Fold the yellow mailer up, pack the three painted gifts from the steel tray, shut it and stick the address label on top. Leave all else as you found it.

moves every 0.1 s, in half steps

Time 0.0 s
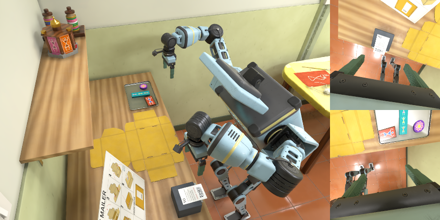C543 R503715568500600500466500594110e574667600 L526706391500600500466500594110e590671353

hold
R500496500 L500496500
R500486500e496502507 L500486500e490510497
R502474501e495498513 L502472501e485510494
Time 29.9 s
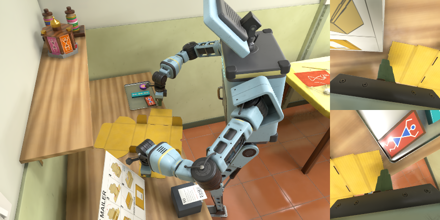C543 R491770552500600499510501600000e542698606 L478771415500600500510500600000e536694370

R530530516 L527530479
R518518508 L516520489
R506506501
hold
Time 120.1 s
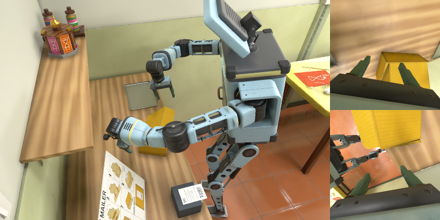C543 R500730524530595495406530514084e526685591 L454752452523592531514466593080e509680404

hold
hold
hold
R502500501 L500498500
hold
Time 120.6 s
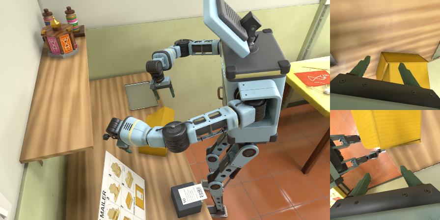C543 R500730524530595495406530514084e526685591 L454752453522592531514466593080e509680404

hold
hold
R503508472503502515500 L506512525500502500500
R506518443504502525500 L512524547500504500500
R506518431503502518500 L513528549
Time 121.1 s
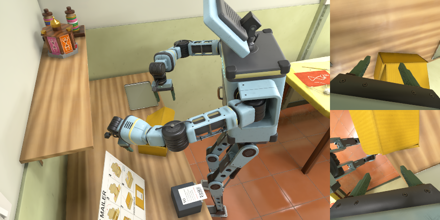C543 R500732518520598497403521515084e525685588 L456755458523592530515466593080e508682406

R501512428 L508524537
R493506426 L504520528
R488502426 L506520522
R486500425 L504518516
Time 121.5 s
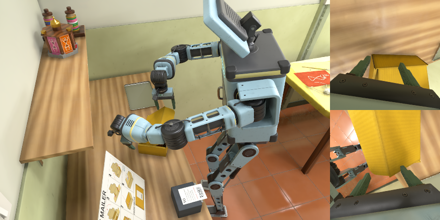C543 R499734502518598497403518516084e521687574 L457759464523592530515466593080e508685411

R488502426 L505518519
R490506431 L507518520
R489510440e492494442 L508520518
R490514450499500502500 L508520518
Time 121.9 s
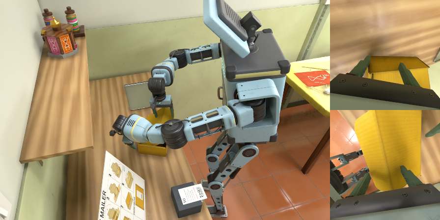C543 R497735487518598497403518516084e518686560 L458763468523592530515466593080e508687414

R493518461 L509520519e498504511
R503524476501500510500 L506512513
R511528490503500518500 L503502506
R515528497503500523500 L511500520
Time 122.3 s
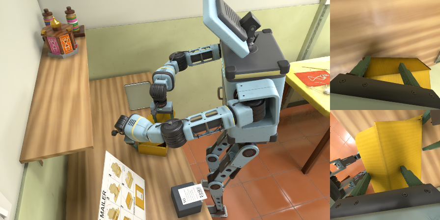C543 R497739481513599498402513516084e518687555 L460766471523592530515466593080e507688415

R514528499503500523493 L521504536
R506520501503500523500 L516504528
R497512501504500525491 L506500510
R495508501505500524500
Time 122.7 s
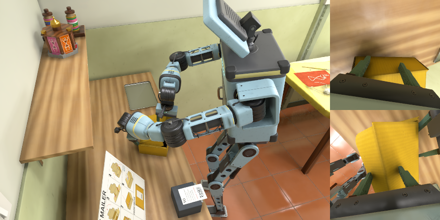C543 R498744481492600501402492516073e519688557 L462767476523593530515466593080e507688416

R495508501504500521495
R492506502502500520500
R492506502504500521489
R489506503505500526500
